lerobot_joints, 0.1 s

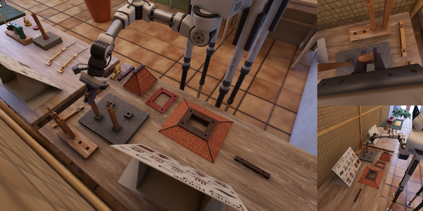R joints 73 98 -91 106 -98 52 24, 829 -131 172, 59 15 -80, 25 -97 0, 17. Torso joints 640. Base. Camera 953 447 776, -43 -45 -78, -73 68 0
{"j1.pos": 73.1, "j2.pos": 97.6, "j3.pos": -91.3, "j4.pos": 106.5, "j5.pos": -97.6, "j6.pos": 51.8, "j7.pos": 24.2, "grip.pos": 16, "t1.pos": 639.9, "forward.pos": 0.0, "left.pos": 0.0, "turn_left.pos": 0.0}

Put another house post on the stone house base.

{"j1.pos": 73.1, "j2.pos": 97.2, "j3.pos": -91.8, "j4.pos": 106.5, "j5.pos": -98.2, "j6.pos": 51.5, "j7.pos": 24.4, "grip.pos": 0, "t1.pos": 639.9, "forward.pos": 0.0, "left.pos": 0.0, "turn_left.pos": 0.0}
